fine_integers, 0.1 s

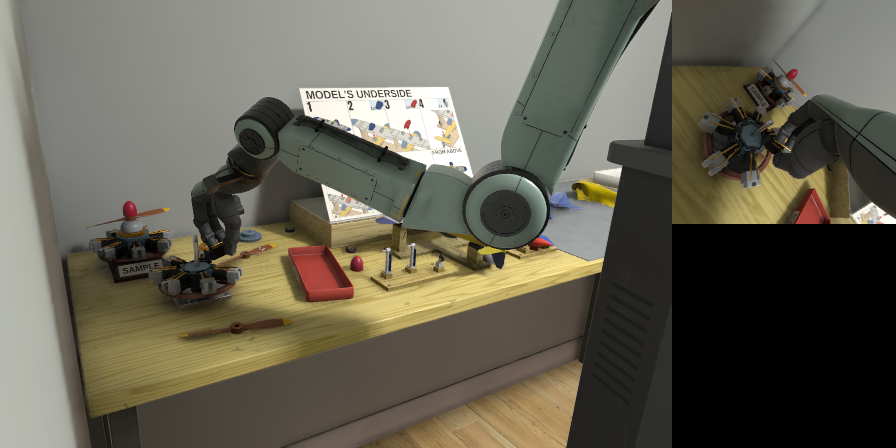R 442 433 883, 17 -8 -98, 82 56 10, 15, tips 19 39 148, 30 73 149, 7 73 150, -14 51 68. Camera -414 446 1196, 92 -23 -31, -24 -97 2
44231,43288,88282,13890,25989,106,1461,1878,3921,14826,2950,7303,14944,655,7280,14994,-1358,5145,6768

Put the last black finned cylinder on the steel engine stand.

44233,43288,88285,13915,26051,20,0,2124,7426,13324,2762,5624,14280,648,5421,14109,-1353,5061,6814
